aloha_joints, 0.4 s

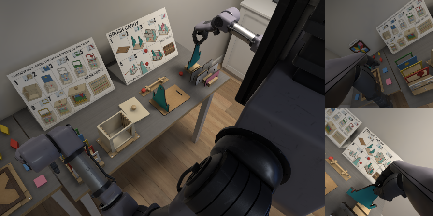R joints 10 48 83 55 -54 -11, 530 -566 1064, 8 1 -100, 99 7 8, 0, tips 15 39 124, 21 54 125, 5 54 125, -12 41 58, -27 39 53. L joints 14 12 106 12 -83 3, 540 330 1090, 0 0 -100, -100 0 0, 96, tips 15 12 123, 26 -105 124, 5 -106 125, -16 -106 122, -40 -102 103. Torso joints 730. Base. Camera 56 385 1828, 35 -50 -79, -78 -63 5
[0.247, 0.213, 1.859, 0.202, -1.456, 0.061, 1.00, 0.015, 0.012, 0.123, 0.026, -0.105, 0.124, 0.005, -0.106, 0.125, -0.016, -0.106, 0.122, -0.040, -0.102, 0.103, 0.174, 0.838, 1.449, 0.964, -0.944, -0.197, 0.00, 0.015, 0.039, 0.124, 0.021, 0.054, 0.125, 0.005, 0.054, 0.125, -0.012, 0.041, 0.058, -0.027, 0.039, 0.053, 0.730, 0.000, 0.000, 0.000]

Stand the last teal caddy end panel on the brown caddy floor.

[0.247, 0.213, 1.859, 0.201, -1.456, 0.060, 1.00, 0.015, 0.012, 0.123, 0.026, -0.105, 0.124, 0.005, -0.106, 0.125, -0.016, -0.106, 0.122, -0.040, -0.102, 0.103, 0.197, 0.868, 1.412, 1.399, -1.071, -0.796, 0.00, 0.019, 0.067, 0.111, 0.020, 0.040, 0.119, 0.005, 0.040, 0.118, -0.012, 0.042, 0.056, -0.027, 0.040, 0.051, 0.730, 0.000, 0.000, 0.000]
